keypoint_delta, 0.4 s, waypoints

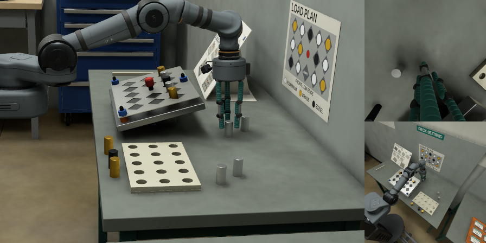R 172 618 1761, 6 99 -9, 5 -9 -99, 38. Base. Camera 1483, 2 33 94, 100 -5 0

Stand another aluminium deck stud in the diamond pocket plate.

R500500500501497477498501523
